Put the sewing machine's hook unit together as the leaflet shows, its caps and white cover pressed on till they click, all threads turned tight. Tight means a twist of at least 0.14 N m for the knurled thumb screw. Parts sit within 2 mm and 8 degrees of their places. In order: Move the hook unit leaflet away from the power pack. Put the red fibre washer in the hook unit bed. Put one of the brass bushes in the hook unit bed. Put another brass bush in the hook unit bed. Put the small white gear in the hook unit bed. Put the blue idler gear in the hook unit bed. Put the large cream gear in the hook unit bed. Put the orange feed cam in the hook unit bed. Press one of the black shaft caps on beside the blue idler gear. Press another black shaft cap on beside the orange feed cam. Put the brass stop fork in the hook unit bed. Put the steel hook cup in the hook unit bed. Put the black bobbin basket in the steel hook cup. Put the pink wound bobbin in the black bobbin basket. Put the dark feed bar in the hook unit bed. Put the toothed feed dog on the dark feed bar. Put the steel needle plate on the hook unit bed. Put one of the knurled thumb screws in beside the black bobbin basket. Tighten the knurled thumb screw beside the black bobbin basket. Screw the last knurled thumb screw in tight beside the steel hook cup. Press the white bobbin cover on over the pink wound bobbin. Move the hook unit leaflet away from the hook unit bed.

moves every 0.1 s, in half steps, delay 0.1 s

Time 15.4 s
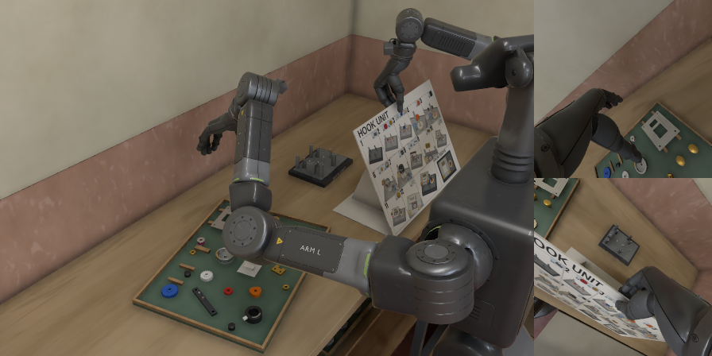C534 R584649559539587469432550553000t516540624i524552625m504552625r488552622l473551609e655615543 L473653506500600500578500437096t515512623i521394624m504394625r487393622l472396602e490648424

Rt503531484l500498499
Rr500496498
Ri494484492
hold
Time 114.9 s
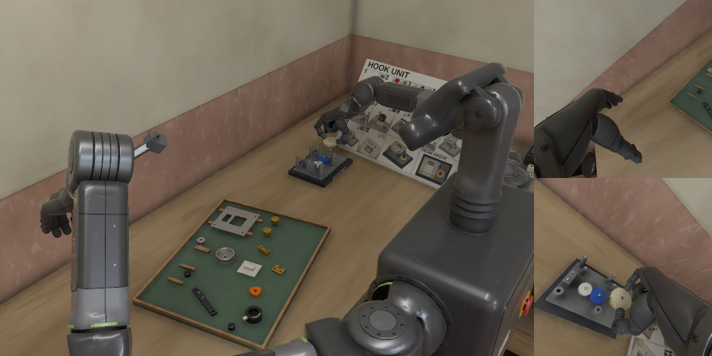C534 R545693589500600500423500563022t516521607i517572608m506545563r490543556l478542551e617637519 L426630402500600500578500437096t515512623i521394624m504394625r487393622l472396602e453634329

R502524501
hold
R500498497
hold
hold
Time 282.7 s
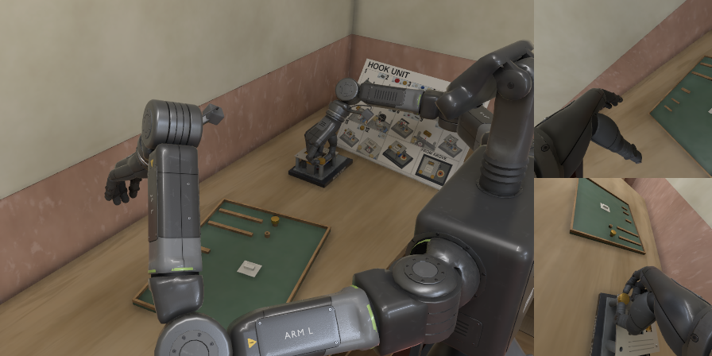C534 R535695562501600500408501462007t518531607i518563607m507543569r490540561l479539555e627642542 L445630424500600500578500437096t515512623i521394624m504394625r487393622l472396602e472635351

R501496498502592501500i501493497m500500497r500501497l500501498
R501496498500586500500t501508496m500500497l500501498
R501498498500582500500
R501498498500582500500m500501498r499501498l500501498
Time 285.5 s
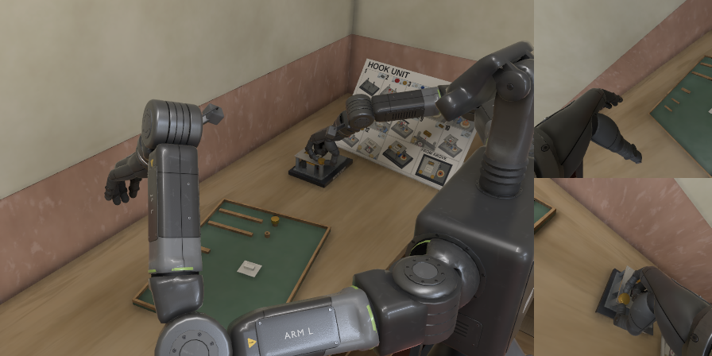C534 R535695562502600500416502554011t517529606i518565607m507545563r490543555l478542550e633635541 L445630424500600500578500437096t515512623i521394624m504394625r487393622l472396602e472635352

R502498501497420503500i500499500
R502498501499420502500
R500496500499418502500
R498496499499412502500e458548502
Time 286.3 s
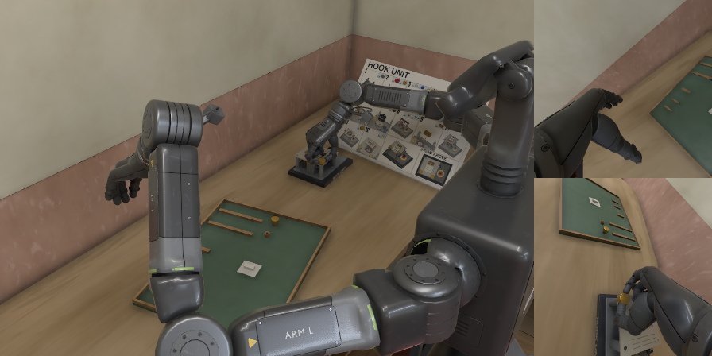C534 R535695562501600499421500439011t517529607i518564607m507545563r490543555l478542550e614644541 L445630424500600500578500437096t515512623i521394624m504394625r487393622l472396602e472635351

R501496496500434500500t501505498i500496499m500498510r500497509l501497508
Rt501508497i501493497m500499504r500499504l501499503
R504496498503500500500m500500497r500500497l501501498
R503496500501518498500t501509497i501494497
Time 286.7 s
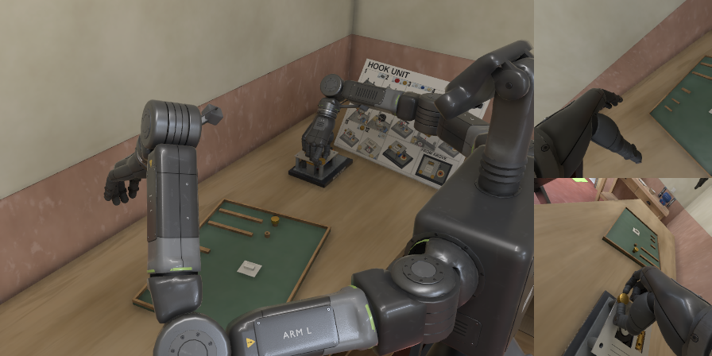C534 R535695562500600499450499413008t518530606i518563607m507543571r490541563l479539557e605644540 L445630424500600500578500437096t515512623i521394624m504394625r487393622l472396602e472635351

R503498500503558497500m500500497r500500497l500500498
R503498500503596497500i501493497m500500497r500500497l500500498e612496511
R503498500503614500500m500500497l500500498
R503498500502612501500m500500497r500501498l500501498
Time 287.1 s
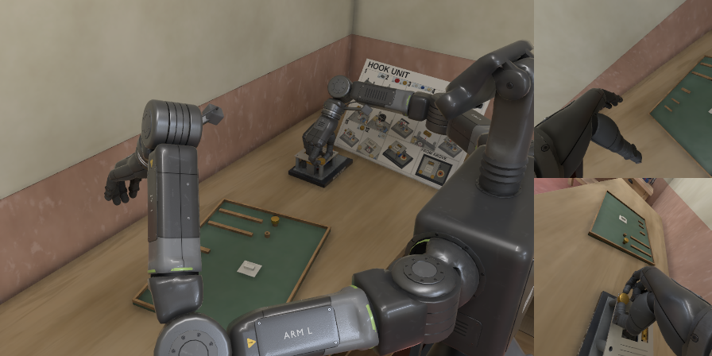C534 R535695562502600500419501442007t518530607i518563607m507543567r490540559l479540554e621644542 L445630424500600500578500437096t515512623i521394624m504394625r487393622l472396602e472635351

R501498498500602503500
R501498498502592501500
R503498497502588501500m500501499r500501498l500501499e538476498
R503498497500586500500
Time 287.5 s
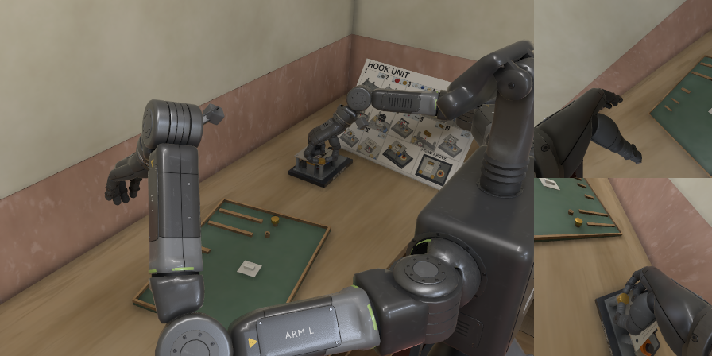C534 R535695562501600499400501505007t517531607i518563607m507543564r490541557l478541552e633641541 L445630424500600500578500437096t515512623i521394624m504394625r487393622l472396602e472635351

R503498497500584500500
R503498497501588498500
R503498497503594500500
R500498497503600500500
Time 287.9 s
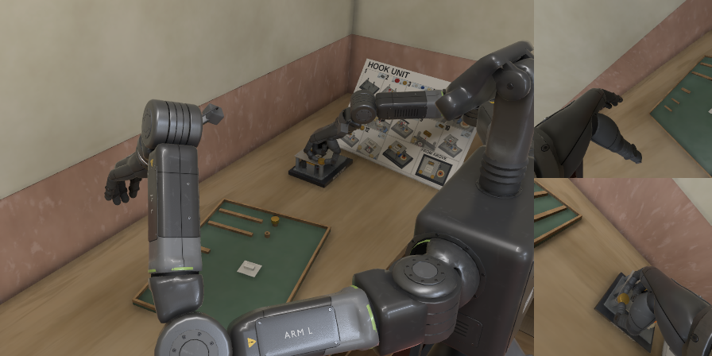C534 R535695562501600499419501559008t517531607i518563607m507544563r490542556l478542551e633639541 L445630424500600500578500437096t515512623i521394624m504394625r487393622l472396602e472635352

R500498497501608498500
R500498497501618498500
R500498497501624498500
R500498497503624497500e387510490
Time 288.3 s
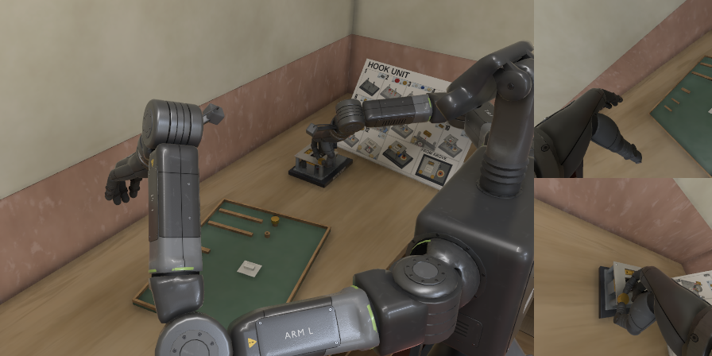C534 R535695562500600499480501598008t517531607i518563607m507544563r490542556l478542551e617642542 L445630424500600500578500437096t515512623i521394624m504394625r487393622l472396602e472635352

R500498497503624497500
R500498497501622496500e388494476
R501498496501590498500e420482481
R500496497501546498500
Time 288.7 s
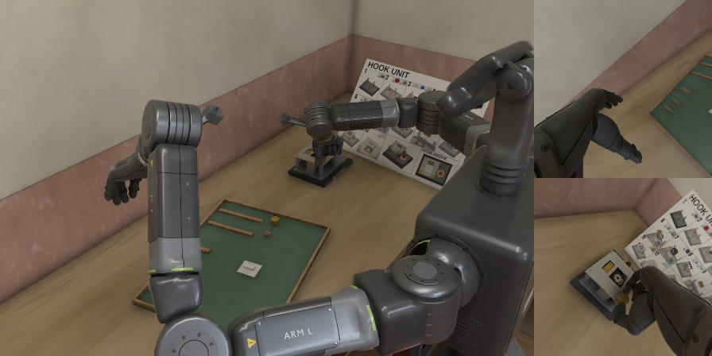C534 R535695562500600499557501582008t517531607i518563607m507544563r490542556l478542551e598641538 L445630424500600500578500437096t515512623i521394624m504394625r487393622l472396602e472635351

R501498498501514498500
hold
hold
R501498498500498500500t501505498i501495498r500501500
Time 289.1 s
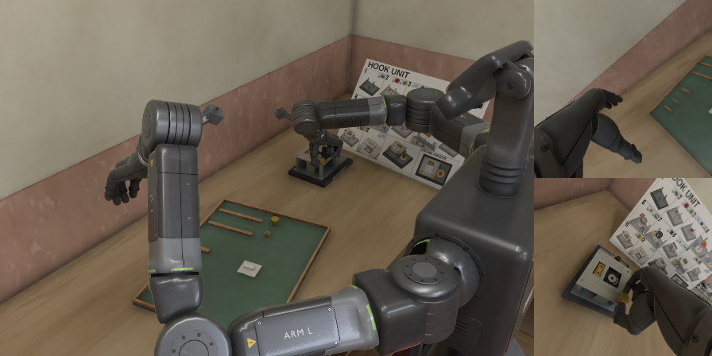C534 R535695562501600500567500575007t518531607i518564607m507544563r490542556l478542551e596641538 L445630424500600500578500437096t515512623i521394624m504394625r487393622l472396602e472635351

R501498498500496500500t500501500i500499500r500501500e502490501
R501498498500494500500t500499500i500501500r500499500e502484501
R501498498500488500500r500499500e510482503
R502498501499450502500
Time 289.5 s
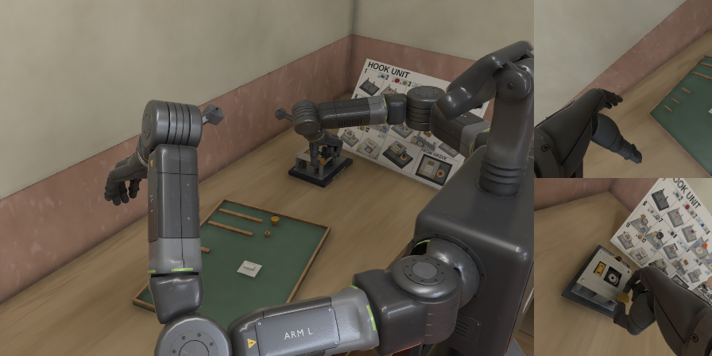C534 R535695562501600500564500577009t518530607i518565608m507544563r490542556l478542551e597638538 L445630424500600500578500437096t515512623i521394624m504394625r487393622l472396602e472635351

R502498501499410502500
R504496501499384502500
R504496501499376502500
R503498500499376502500
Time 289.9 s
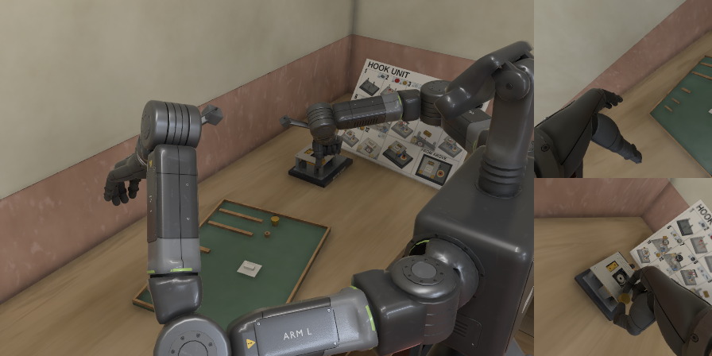C534 R535695562501600499520501598009t518530607i518565608m507544563r491542556l478542551e608637541 L445630424500600500578500437096t515512623i521394624m504394625r487393622l472396602e472635351

R502498501500378503500e600496501
R502498501500386503500
R502496501500394503500
R503498500499402502500
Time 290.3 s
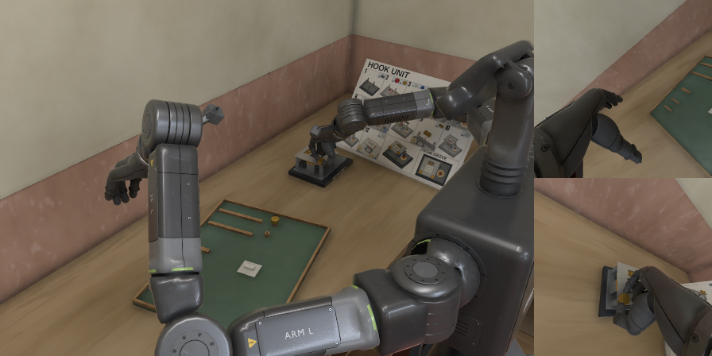C534 R535695562502600499443502582009t518530607i518565608m507544563r491542556l478542551e628636542 L445630424500600500578500437096t515512623i521394624m504394625r487393622l472396602e472635351

R502496501499410502500
R502496501497416503500
R500496503499418504500
R500498503500418503500
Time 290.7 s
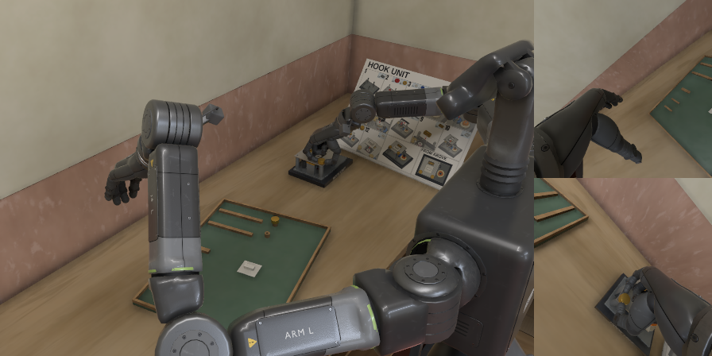C534 R535695562502600499404502527009t518530607i518565608m507544563r491542556l478542551e634637541 L445630424500600500578500437096t515512623i521394624m504394625r487393622l472396602e472635351

R500498500499418502500
R498498499499410502500e449538502
R500498500499398502500t499500500e425546501
R501500498500386500500
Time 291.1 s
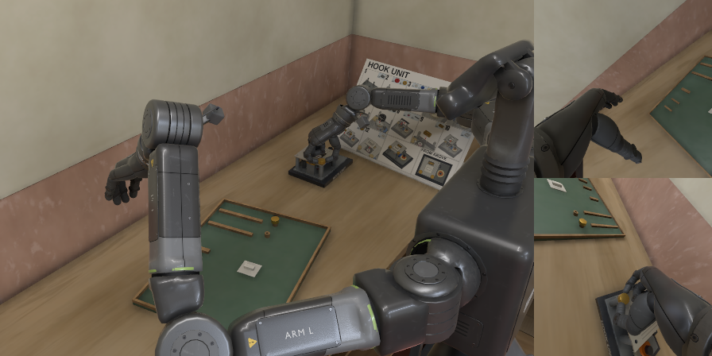C534 R535695562501600500402501478009t518530607i518565608m507544563r491542556l478542551e629641541 L445630424500600500578500437096t515512623i521394624m504394625r487393622l472396602e472635351

R500498497500380500500
R498496496500398500500t500502499i500499500m499499511r500499510l501498508
R501496496498442499500t501505498i501496499m500499509r500499508l501498507
R504496495500482497500t501508497i501493498m500500503r499500503l500499503
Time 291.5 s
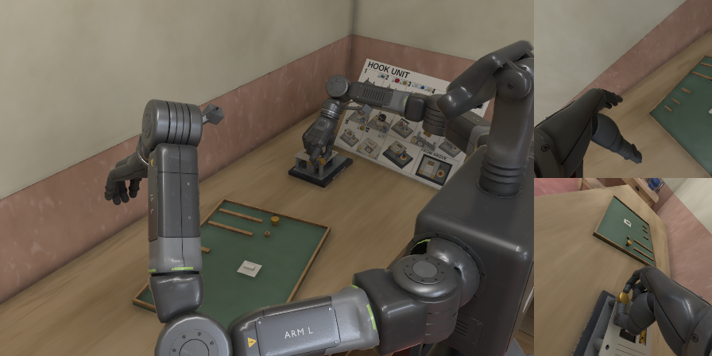C534 R534695562500600500447499415009t517530607i518564607m506543570r491540562l479540556e605645540 L445630424500600500578500437096t515512623i521394624m504394625r487393622l472396602e472635351

R504496498t501509496i501494497m500500497r499500497l500500498
R504496498501524498500i501494497
R503498500501568498500t501509496m500500497r500500497l501501498
R504498498501602498500m500500497r500501497l501501498e616498512
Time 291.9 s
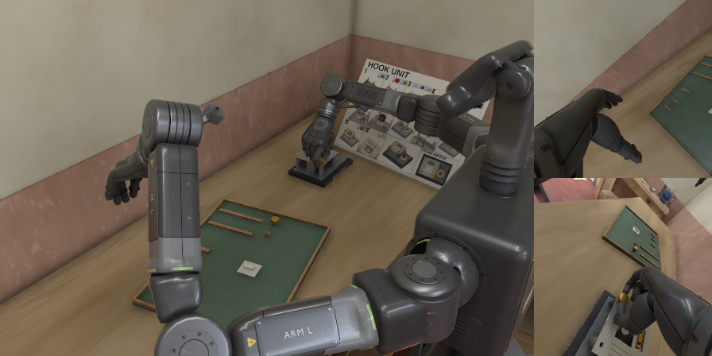C534 R534695562500600499446500416007t517531606i518563607m506543569r490540561l479540556e606646540 L445630424500600500578500437096t515512623i521394624m504394625r487393622l472396602e472635351

R504496498500612500500m500500497l500501498
R503496497500608500500m500500497r500501497l500500498
R503498497500602500500
R501496496502592501500i501493497m500501498r500501498l500501498
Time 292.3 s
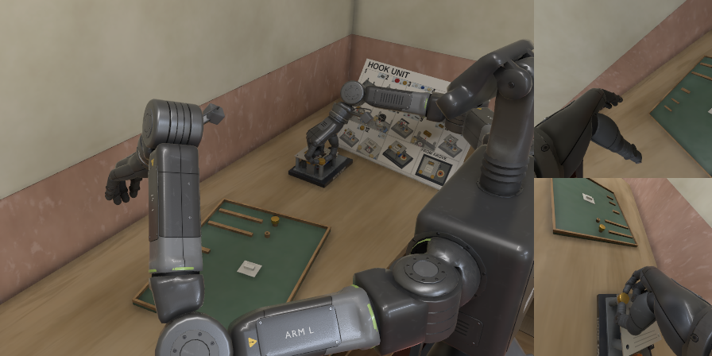C534 R535695562501600499402501478007t517531606i518563607m506543565r490541557l478541553e630644541 L445630424500600500578500437096t515512623i521394624m504394625r487393622l472396602e472635351

R501496496502586501500
R501498496500586500500
R501498496501586498500
R501498496501590498500
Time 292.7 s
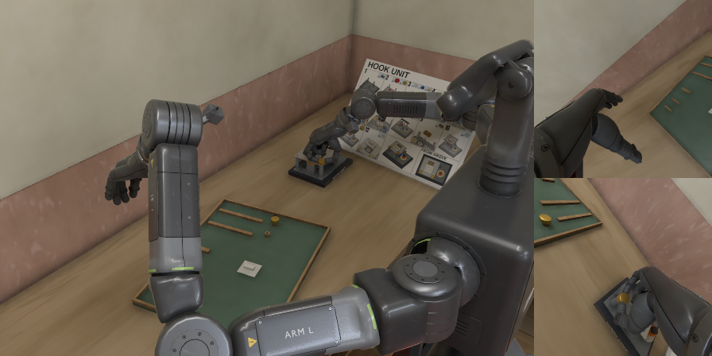C534 R535695562501600499407501536007t517531606i518564607m506544563r490542556l478542551e635642541 L445630424500600500578500437096t515512623i521394624m504394625r487393622l472396602e472635351

R500498497503596500500
R500498497503606500500
R500498497501614498500e421506505
R500498497501620498500
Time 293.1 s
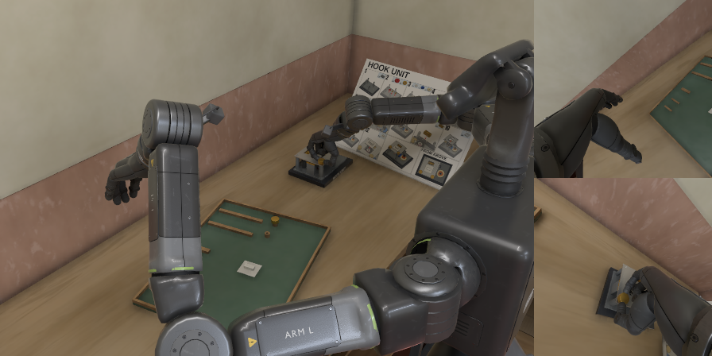C534 R535695562500600499447501585007t517531606i518564607m506544563r490542556l478542551e626643541 L445630424500600500578500437096t515512623i521394624m504394625r487393622l472396602e472635351

R500498497503626497500
R500496497503626497500e384512488
R500498497503626497500e383500482
R500498497501616498500t502506498i501495498m500501500r500501500e393478480
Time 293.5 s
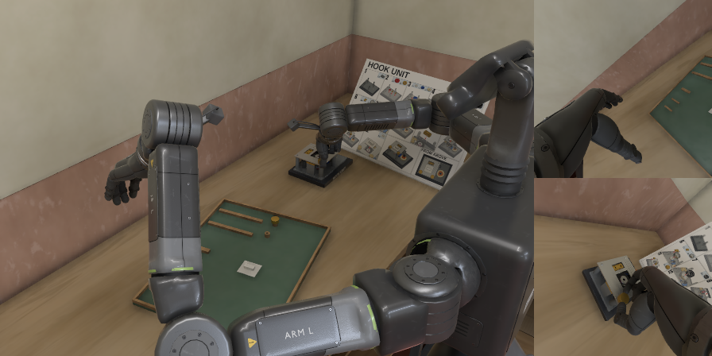C534 R535695562500600499527501596007t517531606i518564607m506544563r490542556l478542551e605645540 L445630424500600500578500437096t515512623i521394624m504394625r487393622l472396602e472635351

R500496497501576498500t500502499i500498499e427472485
R500496500t500499500i500500501m500499500r500499500
R500496500501504498500i500501500m500499500r500499500e491482498
R503496500501488498500t500499500e503482503
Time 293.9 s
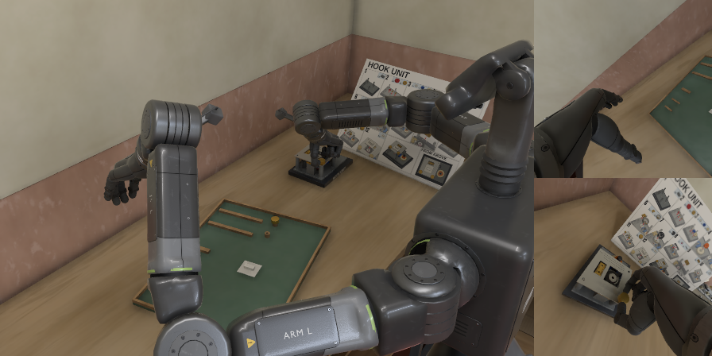C534 R535695562500600499565501576008t517531606i518565608m506544563r490542556l478542551e597641538 L445630424500600500578500437096t515512623i521394624m504394625r487393622l472396602e472635351

R502496501500450500500
R503498503499410502500i500499499
R504498501499384502500
R506498499500376500500i500499500
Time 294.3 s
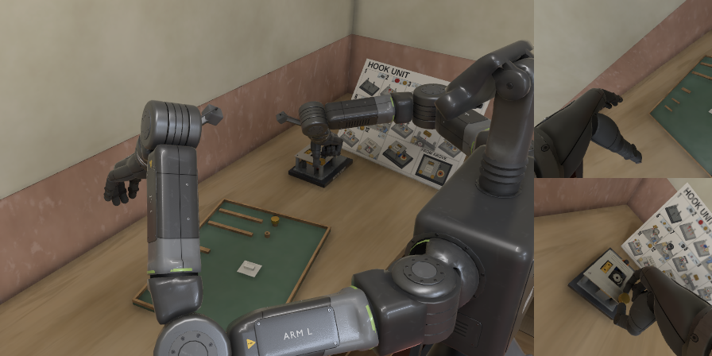C534 R535695562501600499531501595009t517530606i518565607m506544563r490542556l478542551e608638541 L445630424500600500578500437096t515512623i521394624m504394625r487393622l472396602e472635351

R503498500502376501500
R502498501500378503500
R500498500499386502500e588496497
R502496501499394502500i500499500
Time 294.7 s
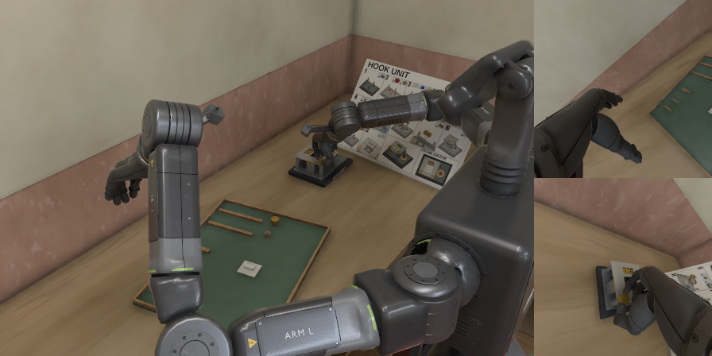C534 R535695562501600499451501587009t517530606i518565607m506544563r490542556l478542551e628638542 L445630424500600500578500437096t515512623i521394624m504394625r487393622l472396602e472635351

R502496501499402502500
R502498501497410503500
R502498501497416503500
R502496501499418504500
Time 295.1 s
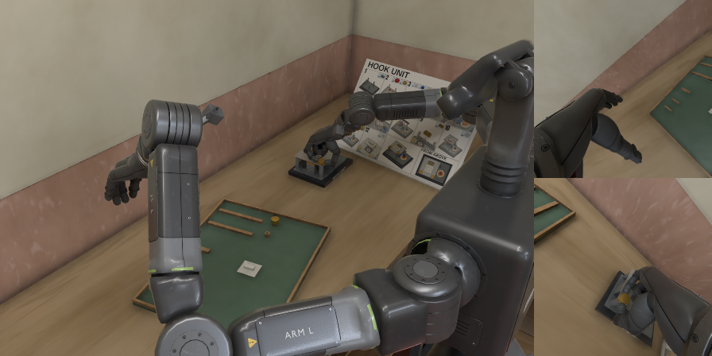C534 R535695562502600499408502540009t517530606i518565608m506544563r490542556l478542551e634638541 L445630424500600500578500437096t515512623i521394624m504394625r487393622l472396602e472635351

R502496501500418503500e482506503
R498496499500418503500
R498496499500412500500i500499499e449540502
R500498500499398502500
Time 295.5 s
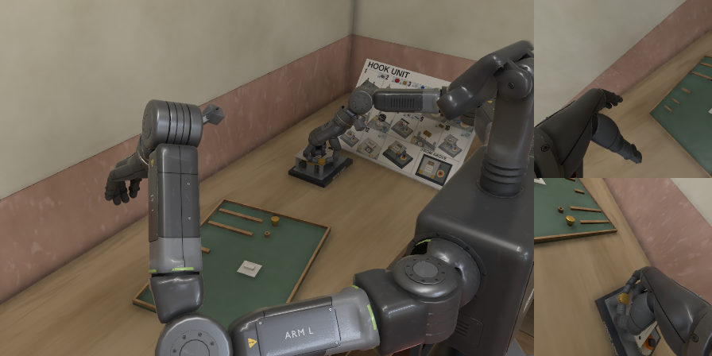C534 R535695562501600500401501486009t517530606i518565608m506544563r490542556l478542551e629641541 L445630424500600500578500437096t515512623i521394624m504394625r487393622l472396602e472635352

R501502498497386500500
R500500497499378502500i500501500
R500498497500398500500t501503499i500498500m500500511r500499510l501497508
R501496496500442500500t501506498i501495499m500500508r500499507l501498506
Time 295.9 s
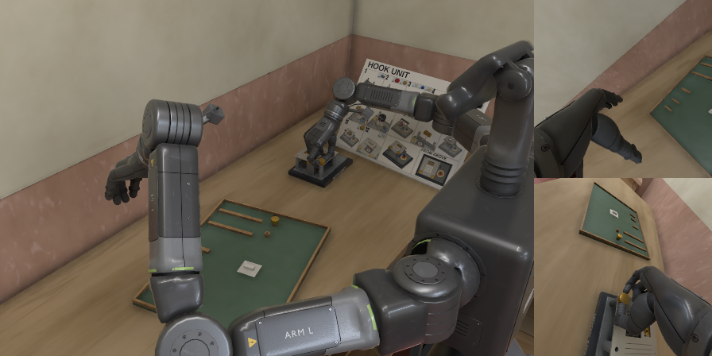C534 R535695562500600499437499422009t517530606i518565607m506544564r490542557l478541551e607646540 L445630424500600500578500437096t515512623i521394624m504394625r487393622l472396602e472635352

Rt501508497i501493498m500501502r500500502l501500502
R504496498501502498500m500500497l501501498
R504496498501526498500t501509496i501494497m500500497r500500497
R503496500501568498500m500500497r500500497l500500498
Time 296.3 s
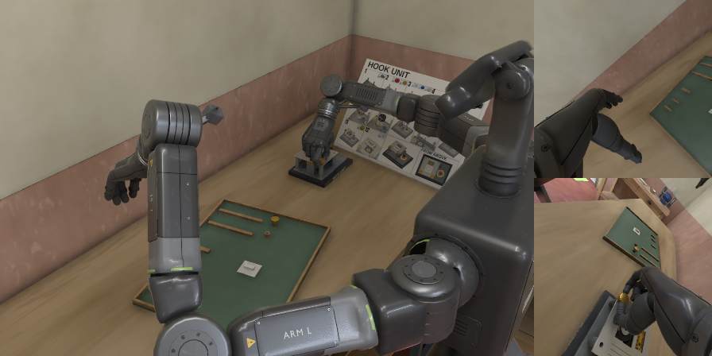C534 R535695562500600499448499414008t517530607i518563607m506544568r490541561l479540555e606646540 L445630424500600500578500437096t515512623i521394624m504394625r487393622l472396602e472635351

R503496500501600498500m500500497l500500498
R504496498501612498500m500500497r500501497l500500498
R503496497500610500500e598484500
R503496497502602501500m500501498l500501498
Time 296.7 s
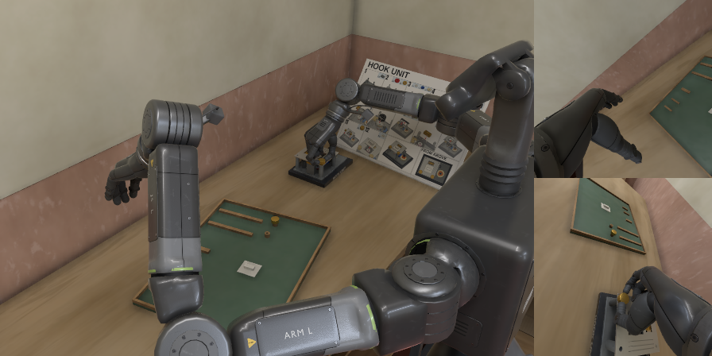C534 R535695562502600500408501461007t517531606i518563607m506544565r490541558l479540553e626646541 L445630424500600500578500437096t515512623i521394624m504394625r487393622l472396602e472635351

R501496496502594501500r499501499
R501496496502590501500
R501498496502590501500
R501498496502590501500
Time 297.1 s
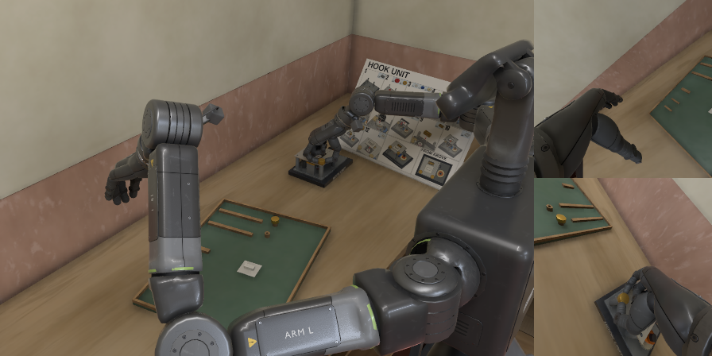C534 R535695562501600499403501523008t517531606i518564607m506545563r490542557l478541551e634642541 L445630424500600500578500437096t515512623i521394624m504394625r487393622l472396602e472635351

R501496496502592501500
R500496497501600498500
R500496497501608498500
R500496497503616500500
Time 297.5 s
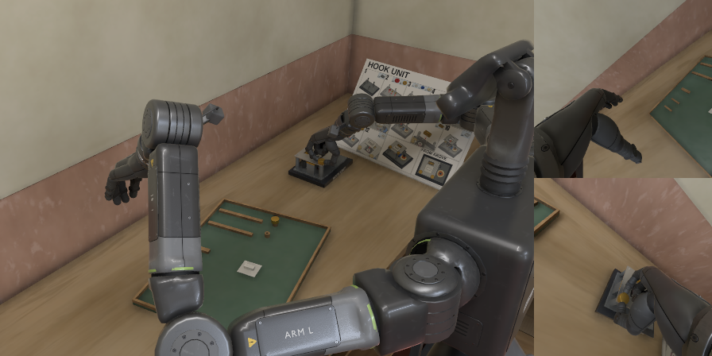C534 R535695562501600498436502577008t517531606i518564607m506545563r490542557l478541551e629643541 L445630424500600500578500437096t515512623i521394624m504394625r487393622l472396602e472635351

R500496497503620500500e402510500
R500496497503624500500
R498496499501626498500
R500498497501624498500e384500481
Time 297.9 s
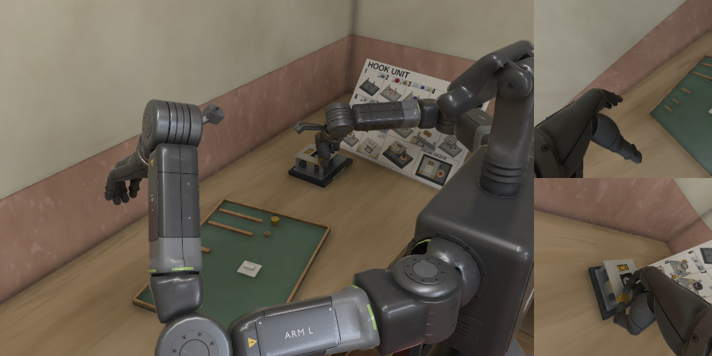C534 R535695562500600499510501599008t517531606i518564607m506545563r490542557l478541551e610646540 L445630424500600500578500437096t515512623i521394624m504394625r487393622l472396602e472635351

R500496497503612497500e396476480
R500496497503570497500
R501496498501530498500
hold
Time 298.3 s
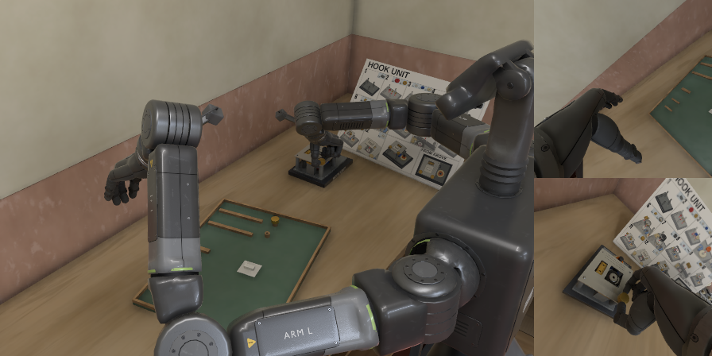C534 R535695562501600499565500576007t517532606i518564607m506545563r490542557l478541551e597643538 L445630424500600500578500437096t515512623i521394624m504394625r487393622l472396602e472635351

hold
R500496500502498501500t500506497r500501499l500501500e502490501
R500496500502496501500t500503499i500497499e499488502
R500496500500494500500t500499500i500500501r500499500l500499500e502488501
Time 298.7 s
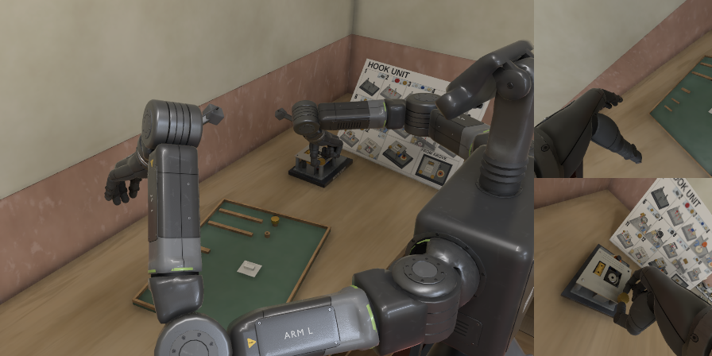C534 R535695562500600499566500575008t518532606i518564607m506545563r490543556l478542551e597642538 L445630424500600500578500437096t515512623i521394624m504394625r487393622l472396602e472635351

R500496500500488500500i500501500r500499501l500499500
R502496501500452500500
R503498500500410500500
R504498501499382502500e603484522
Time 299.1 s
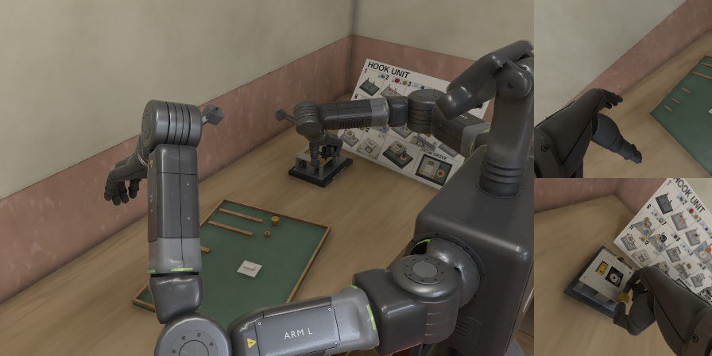C534 R535695562501600499556500583009t518531606i517566608m506545563r490542557l478541551e599641539 L445630424500600500578500437096t515512623i521394624m504394625r487393622l472396602e472635351

R506498499499378502500
R504498501499376502500i500499500
R503498500499378502500e607492502
R502498501499384502500
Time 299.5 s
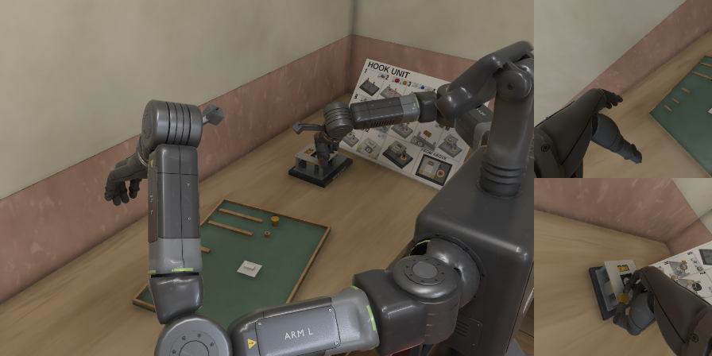C534 R535695562501600499469501595009t518530606i518565607m506545563r490542557l478541551e624639542 L445630424500600500578500437096t515512623i521394624m504394625r487393622l472396602e472635351

R502498501500392503500
R502498501499398504500
R502498501497408503500
R502496501499414502500
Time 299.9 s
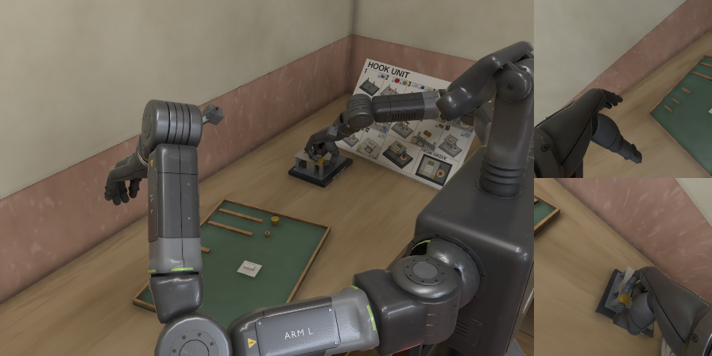C534 R535695562502600500414502551009t518530606i518565607m506545563r490542557l478541551e634639541 L445630424500600500578500437096t515512623i521394624m504394625r487393622l472396602e472635352

R500496500499416502500e492502501
R500496500499416502500
R499496502500414503500i500500499e465524502
R500498500499404502500t499501500e443548500
